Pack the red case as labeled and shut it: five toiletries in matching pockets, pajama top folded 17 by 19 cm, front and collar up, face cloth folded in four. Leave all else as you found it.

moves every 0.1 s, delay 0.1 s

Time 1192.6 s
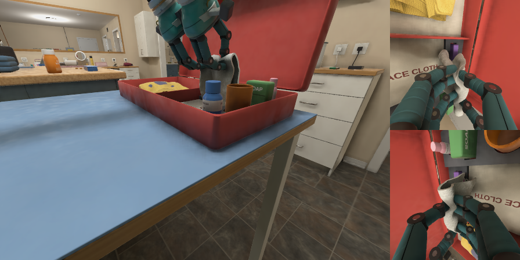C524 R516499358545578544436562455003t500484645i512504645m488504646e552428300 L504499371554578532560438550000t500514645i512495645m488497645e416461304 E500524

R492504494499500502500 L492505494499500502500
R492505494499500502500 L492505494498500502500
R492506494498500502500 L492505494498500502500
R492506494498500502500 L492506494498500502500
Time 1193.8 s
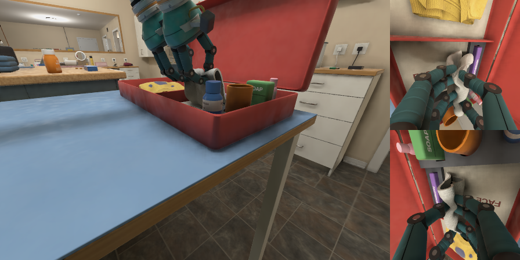C524 R504508349534586537430550449003t500484645i512504646m488504647e549432302 L493508363544586524567450555000t500514645i512495645m488497645e410461301 E500524

R493508494497500504500 L493508494497501504500
R493508495497500504500 L493508495497501504500
R493508495497500504500 L493508496497500504500m500514493
R494509496497500504500 L494508495497500504500
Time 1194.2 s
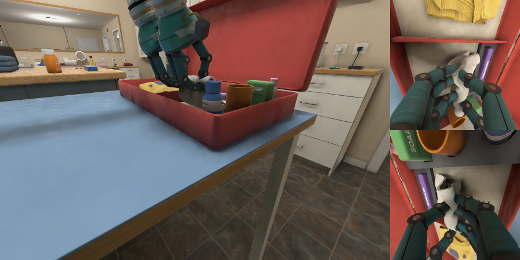C524 R501511347530589533428544447003t500484645i512505646m488504647e549433302 L490511361540589521570456557000t500513645i512495645m488497646e409461301 E500524

R494509496497500504500 L494508495497500504500
R495508496497500503500 L494509496497500504500
R495508496497499503500 L495509496497500503500
R494509496497499504500 L495509496497501503500
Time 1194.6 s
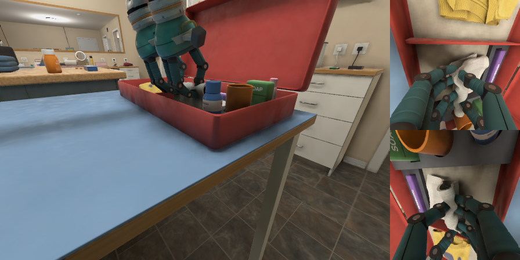C524 R499514345525592529426538445003t500484645i512505646m488504647e550436303 L487515359535592516572463559000t500513645i512495645m488497646e410461301 E500524

R495509496498500504500 L495508497497501504500
L497505498
hold
R500500500
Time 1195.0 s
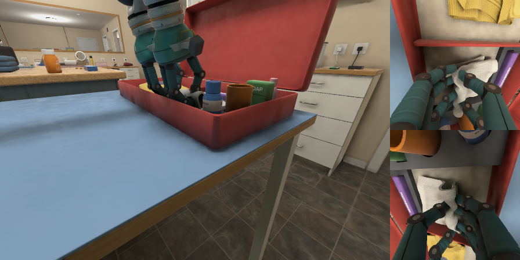C524 R497518344520594527424533443003t500485645i512505646m488504647e551438304 L486518357531594513574468559000t500513645i512495645m488497646e410462301 E500524

hold
hold
R500501500499500500500t500515494i500493496m500491495 Lt500487494i500507496m500507496
R500501500499500501500t500503498i500506499m500505498 Lt500499499i500495500m500494500
R499501500499500501500t500495501i500514501m500515500 Lt500507501i500486501m500485501
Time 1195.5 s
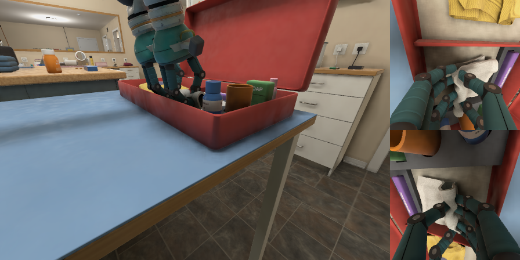C524 R497518344520594526424532443005t500485645i512507646m488506647e551438304 L486518357531594513574468559002t500513644i512493645m488495646e410462302 E500524

R499500499499500501500t500494501i500514501m500515500 L500500499499500501500t500509501i500486501m500484501
R499500499499500501500t500493501i500513501m500514500 L499499499499500502500t500509501i500487501m500485500
R499499499499500502500t500496500i500506500m500507500 L499499499499500502500t500504501i500490501m500493500
R499499499498500503500t500499500i500501500m500502500 L498500499498500502500t500501500m500498500
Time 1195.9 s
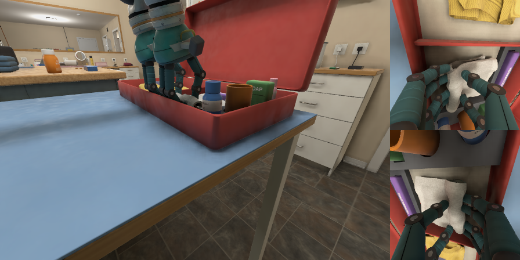C524 R496518343518595525424529443026t500478646i512521647m488521646e552438304 L486518357529595512575470560024t500522645i512481646m488480646e411461302 E500524

R498498499498500503500m500499500 L497500498498500503500i500494500
R498498499498500502500 L496499498498500503500t500499500
R498497498498500502500 L496498498498500503500
R498497498498500503500 L496498498498500503500i500494501m500501500
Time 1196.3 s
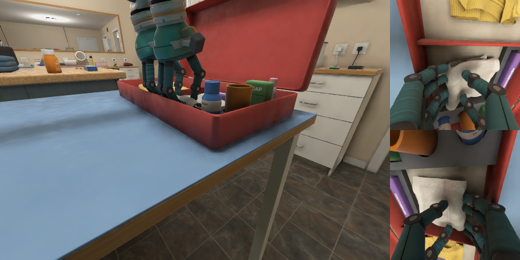C524 R495517343514597522423525442025t500479646i512520647m488521646e553438304 L485517356525597508576475560024t500521646i512480646m488479647e413460303 E500524

R497496498498500503500 L496497498498500503500
R497496498497500503500 L496496497498500503500
R497495498497500503500 L496495497498500503500
R497495498498500503500 L495496497497500503500i500496501
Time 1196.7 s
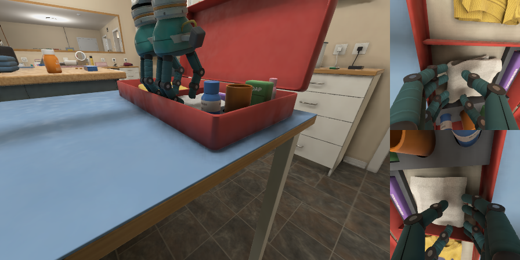C524 R494515342510598518422519441025t500479646i512520647m488520646e555438304 L483515355520598506577480561024t500521646i512479646m488480646e415458303 E500524

R496495498498500503500 L495496497497500503500
R495496496497499504500 L494496496497500503500i500496502
R494496495497499504500 L493496495497500504500
R493497495497500504500 L491497494497500504500
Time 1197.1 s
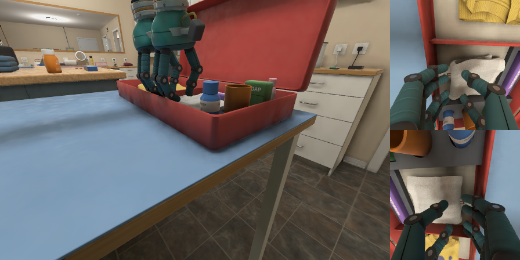C524 R492514340505599515421513440025t500479646i512520647m488520646e556438304 L482513354517599502578486561024t500521646i512479647m488480646e416457303 E500524

R492497495497500504500 L491498494497500504500i500497501
R492497495497500503500 L492498495497500504500i500496501
R494496495498500503500 L493497496497500503500
R495494496498500503500 L494495496498500503500
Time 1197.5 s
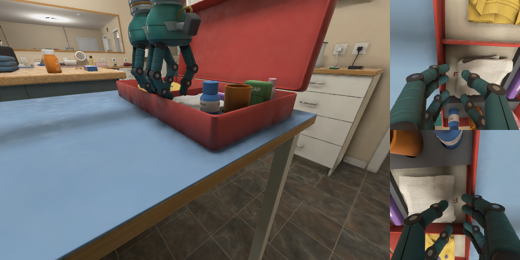C524 R489512338500599511421506439024t500479646i512519647m488520646e557439305 L479512352511599497579493561022t500521646i512482646m488480646e416456303 E500524

R496491497498500503500 L494492496498500503500i500493501
R497488498498500502500 L496489497498500502500i500493501
R497486499498500502500 L497486499498500502500i500496501
R498485499 L499484500i500502500
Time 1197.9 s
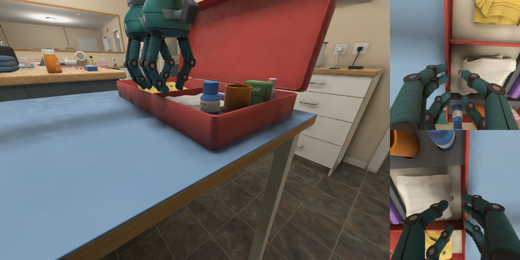C524 R487507337495600507421501439024t500479646i512520647m488520646e558438304 L476507350506600494579499561026t500521646i512476647m488480646e417453303 E500524

R499485500499500501500 L500485500499500501500i500504499
R500485500 L500485499
R500485500 L501485500500500500500e501489498
R501485501 L501485501
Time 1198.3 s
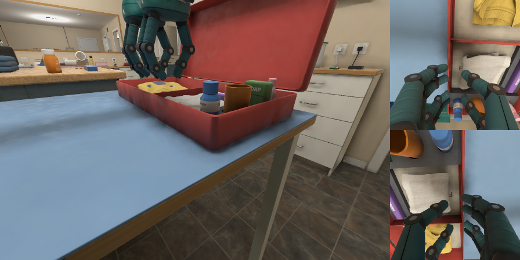C524 R487500337494600506421499439024t500479646i512520647m488520646e559435303 L476501350506600493579500561024t500521646i512479647m488480646e418449303 E500524

R502485501501500499500 L501485502501500500500
R502485502 L502485502501500499500
R502485502501500499500 L502484502501500498500
R503484503501500498500 L503483502501500498500
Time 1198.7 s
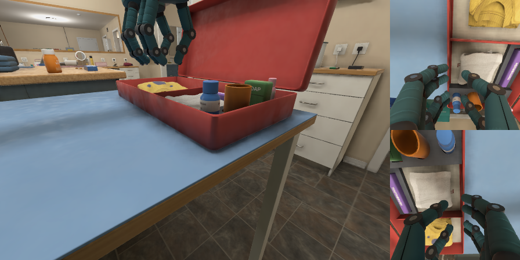C524 R488494337495600508421501439024t500479646i512520647m488520646e559432302 L477494351507600494579498562024t500521646i512479647m488480646e419445303 E500524

R504483503502500497500 L504483503502500498500
R505483504502500497500 L505483503502500498500
R505484504502500498500 L505484503502500498500
R503490502 L503491502
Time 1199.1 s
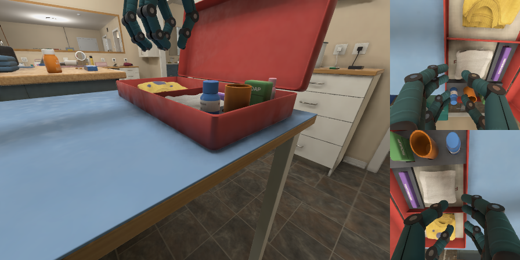C524 R490487339499599510421506439024t500479646i512520647m488520646e558428301 L479486352510599497579494561024t500521646i512479647m488480646e420442303 E500524

L501497501
R500500500500501499500
hold
hold
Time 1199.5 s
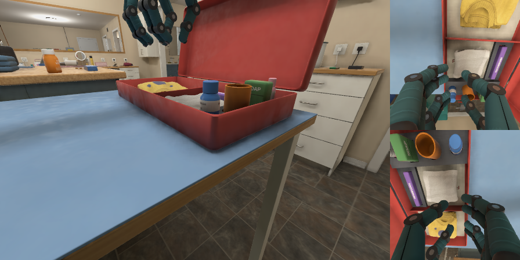C524 R490486339500599511421506439024t500479646i512520647m488520646e558427301 L479486352510599497579493561024t500521646i512480647m488480646e421442302 E500524

E499498
E491481
E477453
E463426
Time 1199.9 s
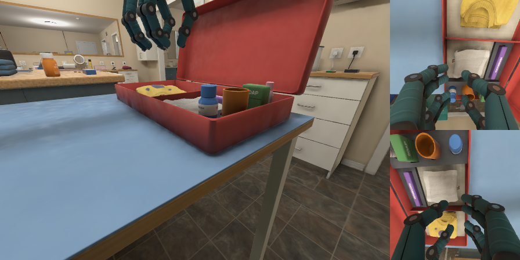C520 R487487338500599511423507437024t500479646i512520647m488520646e555429302 L475487351511599498577493564024t500521646i512479647m488480646e418444299 E498520

E457414
E462425
hold
hold
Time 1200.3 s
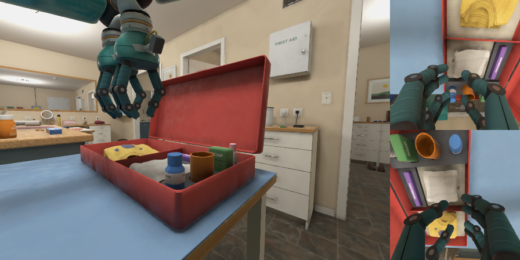C501 R469494335498599510434507425024t500479646i512520647m488520646e542436310 L456494345511599500565493575024t500521646i512480647m488480646e408451285 E489502

hold
hold
hold
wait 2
R500499501500498500500t500494500i500506500m500506500 L499500499
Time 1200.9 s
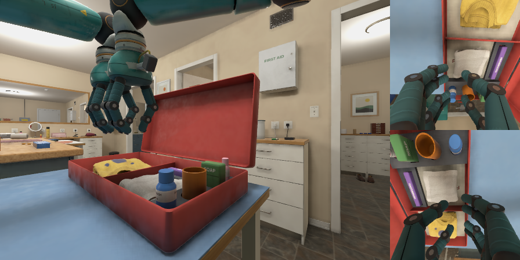C500 R468495334498599510435507424024t500479646i512520647m488520646e541437311 L454495345511599500564493576024t500521646i512480647m488480646e407451284 E488500

R501498501500496500500t500490500i500511500m500510500 L497499498
R502496501501494500500 L494499496
R502493501501491500500 L491498494500500501500
R503490502502487501500 L488497491500500502500
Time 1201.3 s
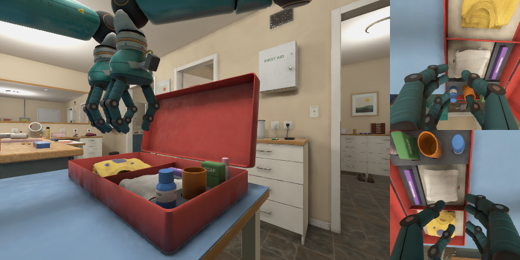C500 R468494335497599511440507420042t500470646i512529647m488529646e543436311 L452495344511599500564493576024t500521646i512480647m488480646e404451283 E488500

R504489503502484501500 L486496490500500502500
R504488503502483500500 L484496489500501502500
R504488503502483500500 L484497489500501502500
R503488503502483501500 L484497489500501502500
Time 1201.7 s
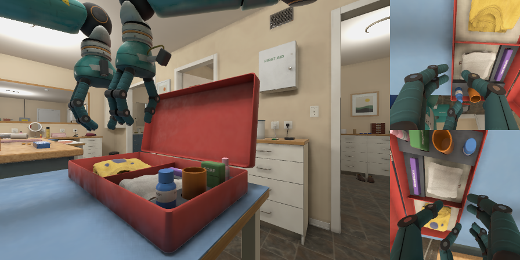C500 R470489336493599513461509409045t500469646i512530647m488530646e546435311 L446493339507600500565495576024t500521646i512480647m488480646e399450279 E488500

R504488503502483501500e507494499 L484497489500500502500
R504488503502484500500e508494498 L484496489500500502500
R504488502502484500500 L484496489500501502500
R504488503502483500500 L485497489499501503500
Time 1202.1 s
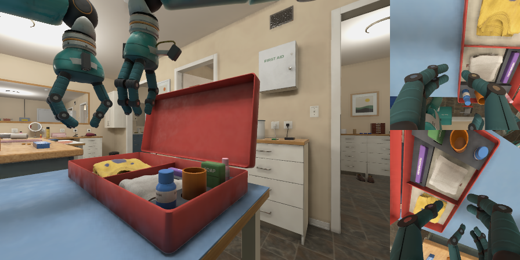C500 R471484337489598514485512402045t500469646i512531647m488530646e550434311 L439492334505600501566497575024t500521646i512480647m488480646e393449274 E488500

R504488503502483500500 L485498488
R504488503502483501500 L485497488500500502500
R505488504503484501500 L485497487
R505488504505485500500 L486498487500500501500
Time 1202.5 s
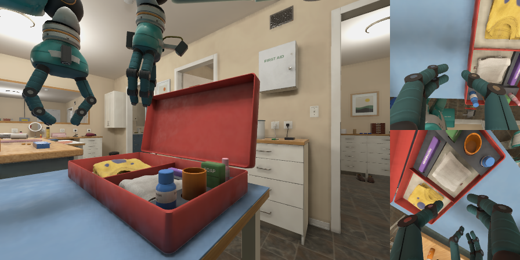C500 R473479338485598514507515401045t500469646i512531647m488530646e552433311 L433491330502600500566499575024t500521646i512480647m488480646e390449270 E488500

R505488504508485499500 L487499486
R505487505509485499500 L487500486
R505487505508485500500 L487500485
R505488505508485500500 L488500485
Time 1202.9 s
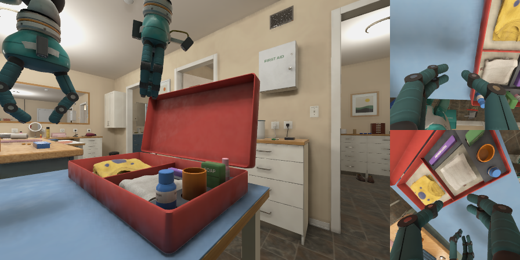C500 R475473341481596521532526409045t500469646i512531647m488530646e558432310 L426490323501600500566499575024t500521646i512480647m488480646e383448263 E488500

R505488505508486499500 L488499485
R505488505509486499500 L487500485
R505488505508485500500 L487500485
R505488505508485500500 L488500485
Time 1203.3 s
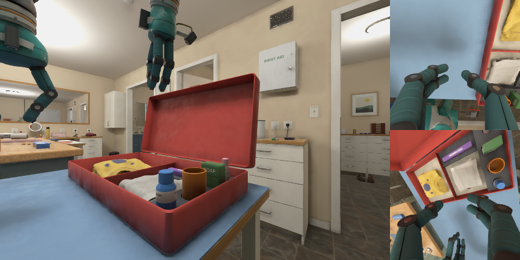C500 R477468343477593528549536420045t500469646i512531647m488530646e561431309 L421490317501600500566499575024t500521646i512480647m488480646e379449258 E488500

R506489506508486500500 L488500485
R505489505508485500500 L487500484
R505489505508486499500 L488500486
R503493503505492499500 L493500491
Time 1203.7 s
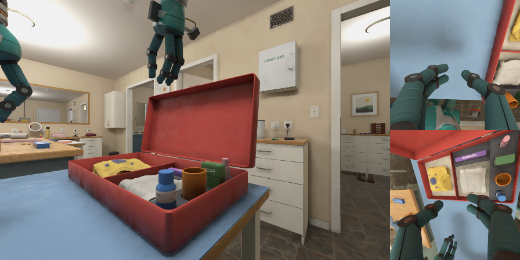C500 R479463345470590533565544438045t500469646i512531647m488530646e566431309 L416490311501600500566499575024t500521646i512480647m488480646e375449250 E488500

R501497501 Le499496495
hold
hold
R502495502504494500500 L495500494
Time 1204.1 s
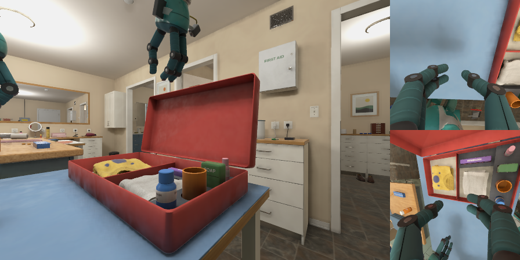C500 R480461346469588535570546445045t500469646i512531647m488530646e568431309 L414490308501600500566499575024t500521646i512480647m488480646e374448247 E488500

R504490504507487500500 L489500488
R506488505508485500500 L487500484
R506488506508485500500 L488500484
R506488506508485500500 L488500485
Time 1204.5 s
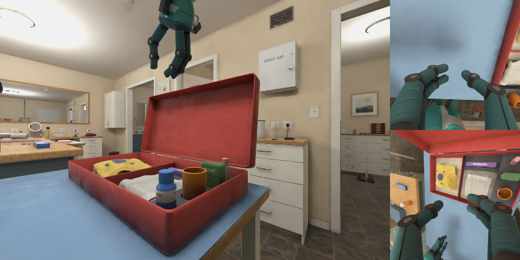C500 R482457348462585538578551463045t500469646i512531647m488530646e573432309 L410490303501600500566499575024t500521646i512480647m488480646e371448240 E488500

R507489507509486499500 L487500485
R508489509510486498500e512500497 L487500485
R509488510511487498500 L487500485
R512488512511488497500 L488500485
